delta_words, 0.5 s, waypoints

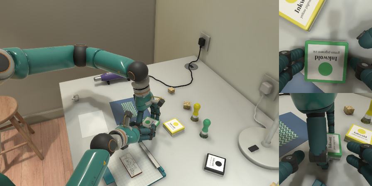R 5 613 588, 48 46 75, 87 -13 -47, 65, tips 0 -42 146, 12 41 147, -12 41 147. L 34 640 632, 18 98 -8, -55 3 -84, 71, tips 0 47 146, 12 -41 147, -12 -42 147. Camera 658, 0 61 79, 100 1 0

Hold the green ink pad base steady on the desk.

R right 13 down 29 away 20 tipaway 1 tipright 1 open 7t500496500i500503500m500503500 L right 1 down 5 tipaway 4 tipleft 10 open 2t500498500i500497500m500497500
